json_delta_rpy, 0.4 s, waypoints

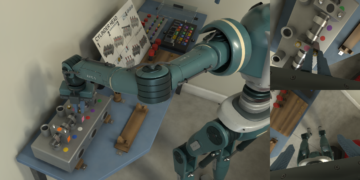R 342 -86 416, 0 0 -100, 0 -100 0, 110. L 218 651 168, 0 0 -100, -54 -84 0, 12. Base. Camera -415 815 942, 59 -37 -72, -47 -88 7

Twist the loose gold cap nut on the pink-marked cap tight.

{"left": {"position": {"x": 0.1, "y": 0.9, "z": -0.1}, "rotation": {"roll": 0.0, "pitch": 0.0, "yaw": -50.1}, "grip": 0.00}, "base": {"forward": 0.0, "left": -0.2, "turn_left": 0.0}}
